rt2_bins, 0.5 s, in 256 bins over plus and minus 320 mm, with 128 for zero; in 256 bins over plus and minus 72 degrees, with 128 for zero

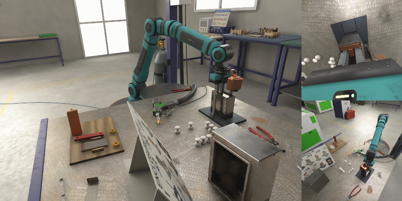R 814 311 123, -1 0 -100, -12 99 0, 20. Camera 1716 -324 562, -88 24 -40, 28 96 -5

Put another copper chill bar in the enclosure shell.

0 127 114 170 128 127 128 163
